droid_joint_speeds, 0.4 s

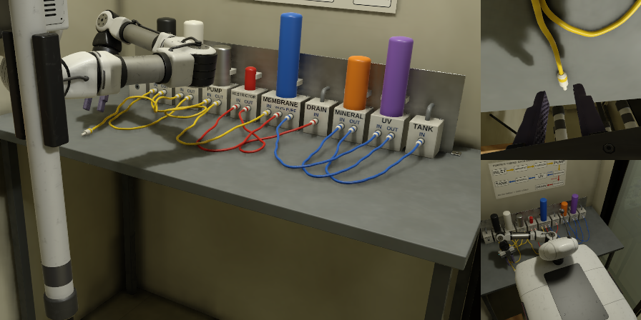R joints 26 87 -84 105 117 -109 -109, 576 190 65, -48 -12 -87, 24 -97 0, 30. Torso joints 592. Base. Camera -470 -852 479, 81 46 -36, 51 -86 4

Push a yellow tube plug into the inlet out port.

[0.07, 0.02, -0.11, 0.10, 0.00, 0.14, 0.04, 0.76, 0.012, 0.000, 0.000, 0.000]
